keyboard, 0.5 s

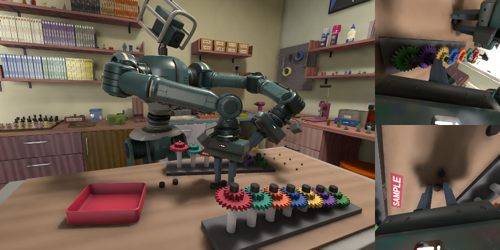R 108 254 468, 1 100 0, -79 1 62, 29. L 205 198 583, -68 73 -10, -73 -68 -6, 0. Base. Camera 278, 0 20 98, 100 -2 0

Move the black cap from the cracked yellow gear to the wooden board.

R> d5 r34 w9 L> d1 r23
